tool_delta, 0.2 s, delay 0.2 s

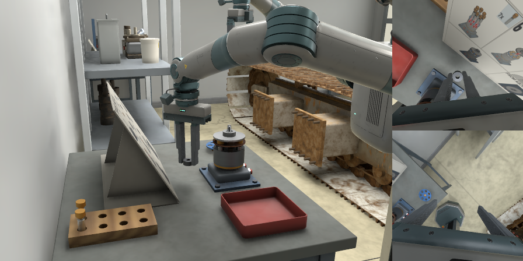R 176 137 1503, 0 100 0, 60 0 80, 128. L -25 394 984, 1 100 0, -88 1 47, 31. Base. Camera 470, 0 30 95, 100 1 0

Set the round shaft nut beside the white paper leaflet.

R500500500 L505505559499500508489
